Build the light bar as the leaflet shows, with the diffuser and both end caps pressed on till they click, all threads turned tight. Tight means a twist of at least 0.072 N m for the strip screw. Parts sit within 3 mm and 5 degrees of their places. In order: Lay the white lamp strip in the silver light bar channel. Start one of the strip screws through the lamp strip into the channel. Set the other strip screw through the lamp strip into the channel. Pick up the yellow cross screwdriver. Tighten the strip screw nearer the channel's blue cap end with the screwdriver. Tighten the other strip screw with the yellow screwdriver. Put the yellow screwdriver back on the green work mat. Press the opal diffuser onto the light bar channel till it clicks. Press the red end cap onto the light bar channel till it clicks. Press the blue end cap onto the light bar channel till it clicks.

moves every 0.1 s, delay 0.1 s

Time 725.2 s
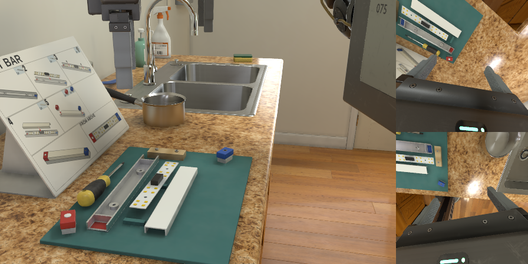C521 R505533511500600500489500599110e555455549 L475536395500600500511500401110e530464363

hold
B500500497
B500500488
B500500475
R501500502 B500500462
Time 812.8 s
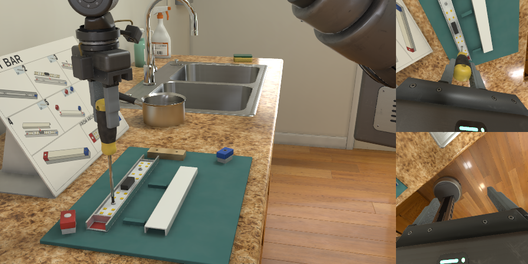C521 R584533563500600500556500583110e647455560 L460563421501600502570501428031e484477365

L500483514499495500500
L499481528499491500500
L497487544499486500500
L496495554500483500500
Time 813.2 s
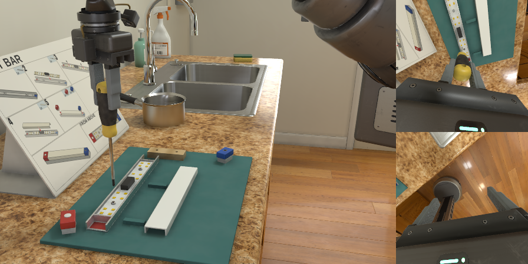C521 R584533563500600500556500583110e647455560 L460556428501600502576500435031e485473370

L496500559500481500500
L496500560500481501500
L496500559499481501500
L496502557499482500500
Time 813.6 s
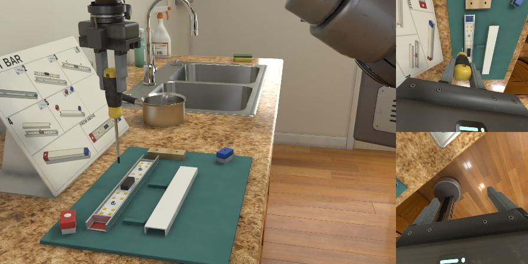C521 R584533563500600500556500583110e647455560 L458556453500600501591500458031e484474394

L497511548500485500500
L498519536500489501500
L498520519500493501500
L499516506
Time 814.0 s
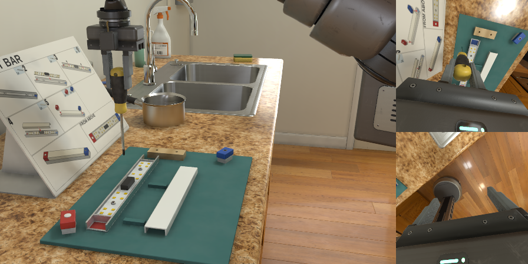C521 R584533563500600500556500583110e647455560 L457561471500600499597500477031e487479416

L499508499
L500502498
hold
hold
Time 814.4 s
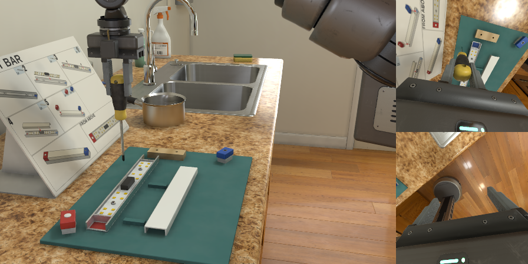C521 R584533563500600500556500583110e647455560 L457564472500600500598500479031e486482418

hold
L500506500
L500510498
L499509490
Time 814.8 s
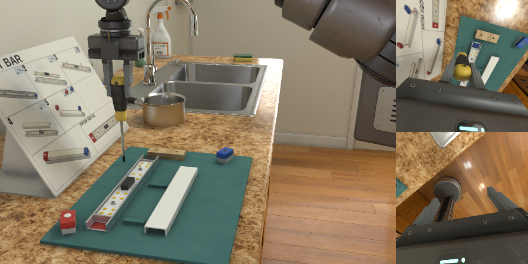C521 R584533563500600500556500583110e647455560 L457566472500600500598500479031e486483418

L497504481e494497480
L494506469e492498473
L491509460e492499470
L489516454
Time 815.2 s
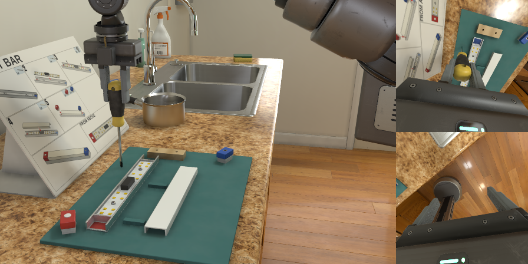C521 R584533563500600500556500583110e647455560 L456566465500600503598501478031e483483410

L488523450
L489531452496500500500
L490537458
L491542464
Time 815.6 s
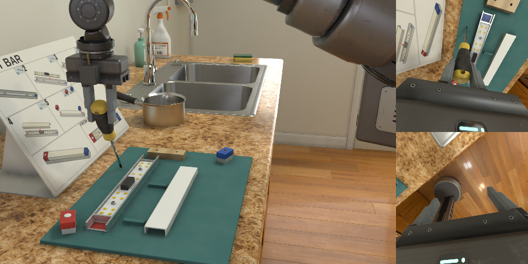C521 R584533562500600500556500583110e647455560 L451572445500600503598501479032e479484393

R498501503 L492547470e489531479
L494550478e489535484
R499501503 L495546480
L497542484e493530491
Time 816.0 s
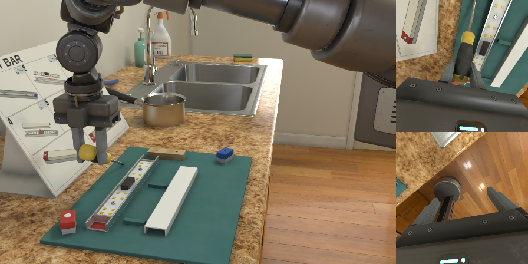C521 R584533563500600500556500583110e647455560 L448590433501600501598500478032e474495382

R501500499 L498537485e494530492
L499529490
L499522493
L499512498
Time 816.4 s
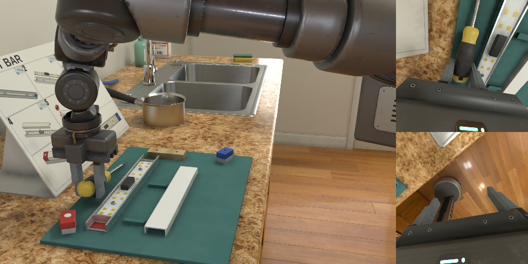C521 R584533563500600500556500583110e647455560 L447604429501600502598500478032e472507378

L500506499
hold
hold
L500500499
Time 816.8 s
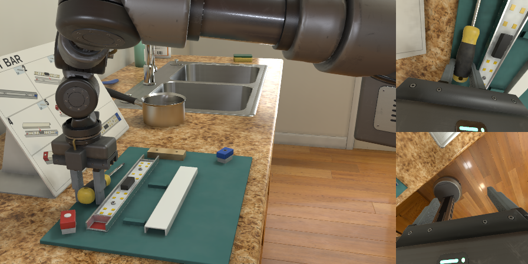C521 R584533563500600500556500583110e647455560 L447606428500600502598500478031e472509378

R499500500 L500500499498500500511
hold
L500501499
hold
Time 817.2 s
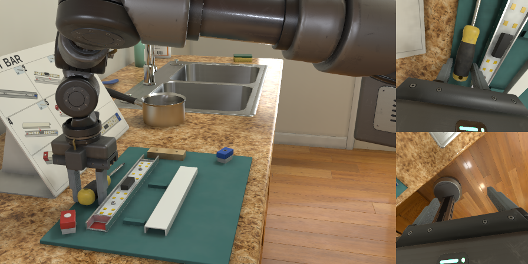C521 R584533563500600500556500583110e647455560 L447606428501600501598500478042e472508379

hold
hold
L500485500
L501472500500497500511
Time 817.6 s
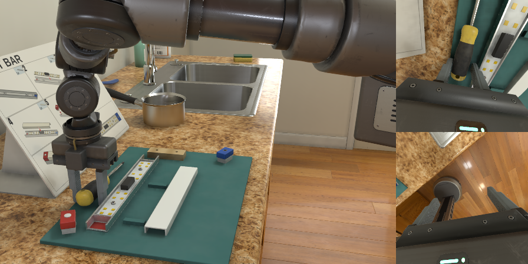C521 R584533563500600500556500583110e647455560 L447606428500600500598500478042e472508379

L507469499500485500500
L514476498500470500500
L519487496500456500500
L522496495500447500500e501503487
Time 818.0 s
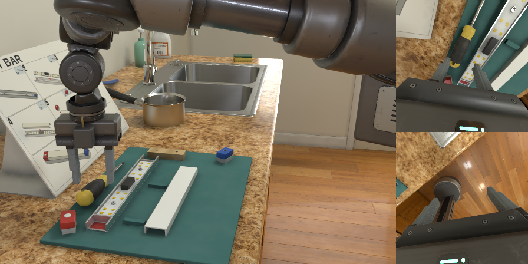C521 R584533563500600500556500583110e647455560 L451594427500600500600500507053e473503376

L524501495500443500500e502498489
L525500496500442500500e502495491
L526500496500442499500e501500490
L525499495500442499500e501503490
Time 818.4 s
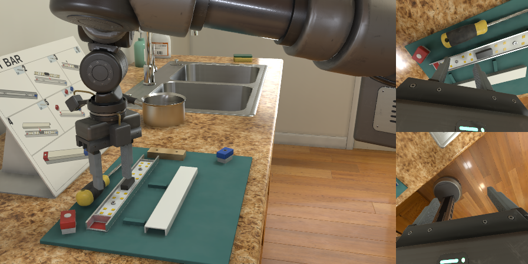C521 R584533563500600500556500583110e647455560 L461594425500600500563500578053e473503371

L525500495500442499500e502497493
L525500495500441500500e502495495
L525500495500441500500e501498495
L525500495500442499500e500503494
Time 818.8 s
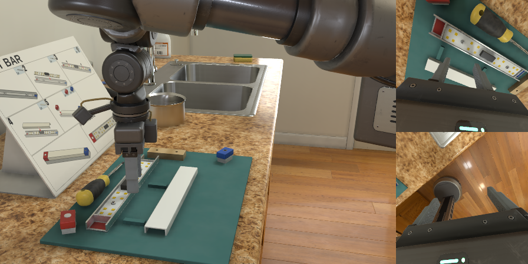C521 R584533563500600500556500583110e647455560 L472594423499600500485500599053e474502367

L525500496500442499500e500503496
L524502495500442499500e501502499
L523506495500446500500
L520511496500453500500
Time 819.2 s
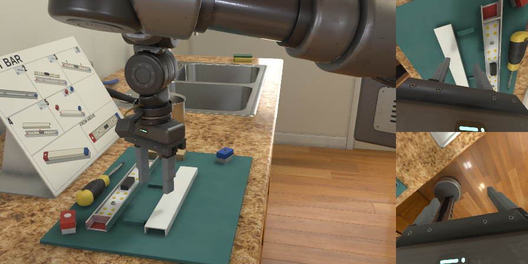C521 R584533563500600500556500583110e647455560 L482595421500600500417500556053e474503366

L513516498500469499500
L506517499500486499500
L501511500500496500500
hold
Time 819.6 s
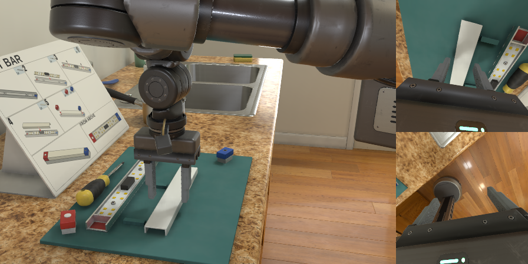C521 R584533563500600500556500583110e647455560 L486601420500600500402500521053e473507367

hold
hold
hold
L500508500
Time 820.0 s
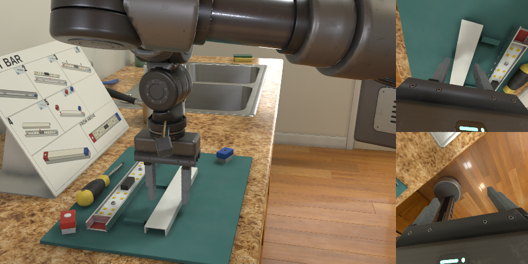C521 R584533563500600500556500583110e647455560 L486601421500600500402500521053e473508367

L500514500
L500512499
L500505499
L500502500
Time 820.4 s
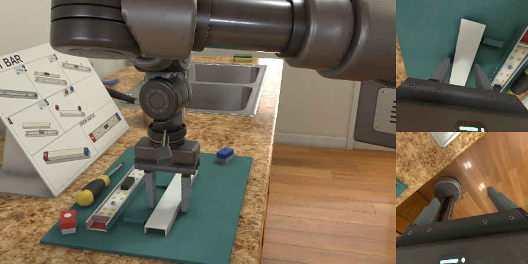C521 R584533563500600500556500583110e647455560 L486605420500600500402500521053e473511367

hold
L500500500
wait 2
L500500500500500500483
hold
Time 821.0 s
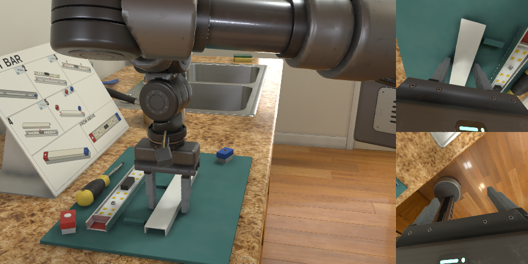C521 R584533563500600500556500583110e647455560 L486605421500600500402500521053e473511367

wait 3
L500500500500500500495
hold
hold
L500494500
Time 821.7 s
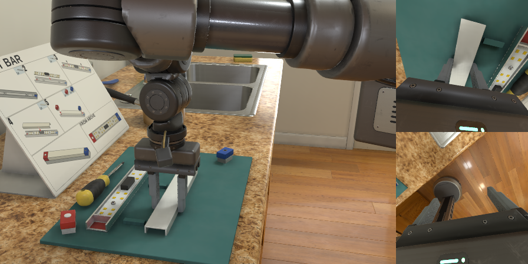C521 R584533563500600500556500583110e647455560 L486605421500600500402500521039e473511367

L499487500
L490478504
L479474508e503480502
L467482513
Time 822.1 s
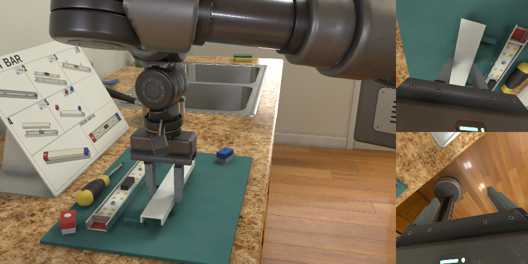C521 R584533563500600500556500583110e647455560 L483599422500600500402500521039e473508367

L461495516
L469504513
L482507507
L493506502
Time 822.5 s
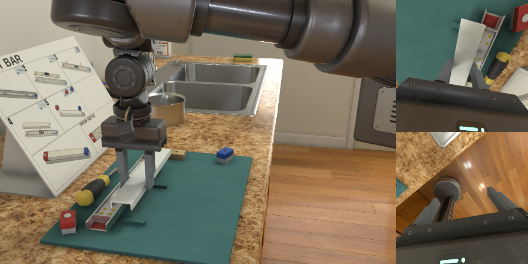C521 R584533563500600500556500583110e647455560 L470597427500600500402500521039e473505371

hold
hold
hold
hold
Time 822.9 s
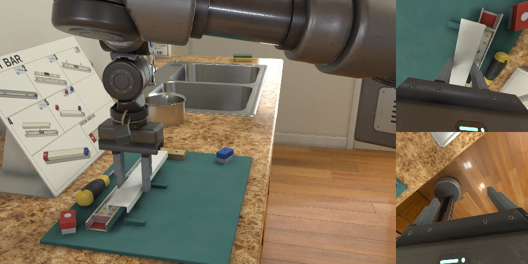C521 R584533563500600500556500583110e647455560 L469598427500600500402500521039e473506371

hold
L492499502
L484499504
L481500505
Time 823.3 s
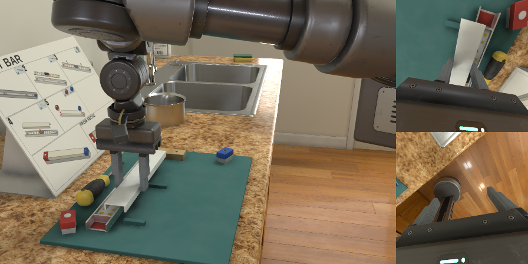C521 R584533563500600500556500583110e647455560 L467598428500600500402500521039e473506372

L484502504
L491504502
L497506501
L500506500
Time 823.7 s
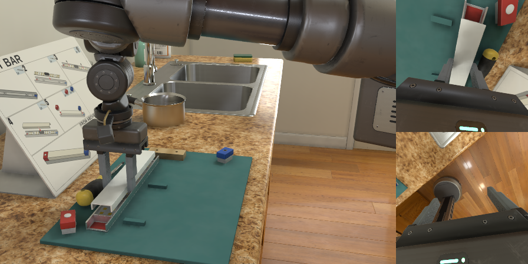C521 R584533563500600500556500583110e647455560 L462599429500600500402500521039e472507374

L501505500
hold
L500501500
hold
hold
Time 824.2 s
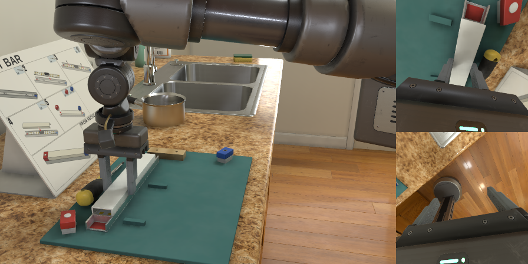C521 R584533563500600500556500583110e647455560 L462601429500600500402500521039e472508374

L500500500500500500510
L500500500500500500508
hold
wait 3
L500493499
